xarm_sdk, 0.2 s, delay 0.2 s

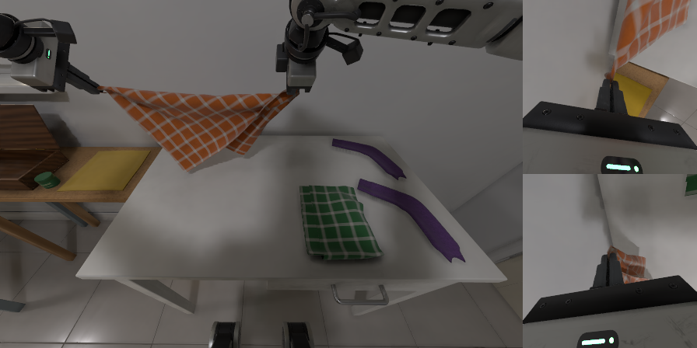R 573 -74 442, 64 -1 -77, -77 1 -64, 2. L 578 420 442, 64 -1 -77, -77 1 -64, 3. Base. Head 0 45. Camera 122 0 594, 71 0 -71, 0 -100 0
right.set_servo_cartesian([573.2, -73.6, 442.5, -140.1, -0.2, -90.5])
right.set_gripper_position(18)
left.set_servo_cartesian([578.0, 419.5, 441.8, -140.0, -0.2, -90.8])
left.set_gripper_position(23)
base.move(0.0, 0.0, 0.0)
head.move(0.0, 44.9)

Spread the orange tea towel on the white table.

right.set_servo_cartesian([515.9, -72.8, 370.3, -145.6, -0.1, -90.4])
right.set_gripper_position(0)
left.set_servo_cartesian([519.9, 420.6, 370.0, -145.5, -0.3, -90.7])
left.set_gripper_position(33)
base.move(0.1, 0.0, 0.0)
head.move(0.1, 44.8)
